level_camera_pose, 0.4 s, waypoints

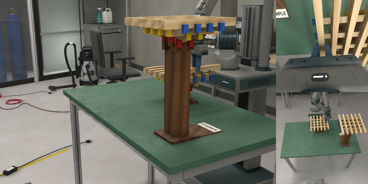R 275 318 1595, 0 100 0, -51 0 86, 17. Base. Camera 1293, 0 26 97, 100 1 0
R569580649500600500449500586017 B500500500

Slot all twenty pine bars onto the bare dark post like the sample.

R570582648500600500451500587000
